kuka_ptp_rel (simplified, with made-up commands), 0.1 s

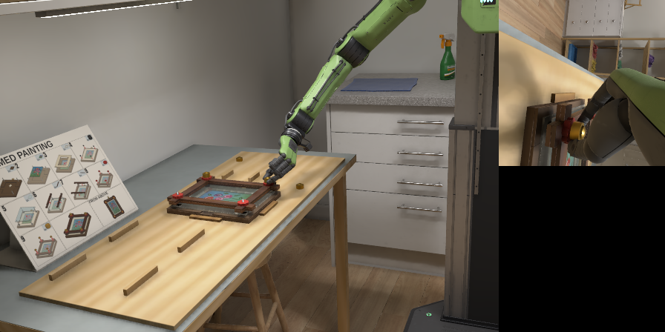R joints -25 48 57 25 -13, 324 -598 76, 50 -60 -63, 77 64 0, 10, tips 15 29 125, 15 65 126, 7 43 74, -10 41 66. Torso joints 887. Base. Camera 1850 87 648, -86 -42 -30, -42 91 -7

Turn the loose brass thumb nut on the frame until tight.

PTP_REL {A1 -0.85, A2 0.81, A3 2.87, A4 -4.70, A5 4.46}
GRIP(0.0)
SET_thumb({thumb_x 0.0, thumb_y 5.9, thumb_z -1.9})
SET_index({index_x 0.9, index_y -6.5, index_z -2.8})
SET_middle({middle_x 0.1, middle_y -0.1, middle_z -2.2})
SET_ring({ring_x 0.0, ring_y 0.0, ring_z -2.1})
